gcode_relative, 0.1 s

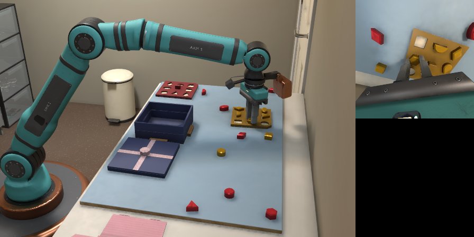R 912 223 40, 0 0 -100, -66 76 0, 25. Base. Camera 1129 -1039 695, -32 83 -46, 93 36 -1

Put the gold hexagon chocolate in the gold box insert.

G91 G1 X0.3 Y-0.2 Z-0.2 A0.0 B0.0 C0.0 S22.5
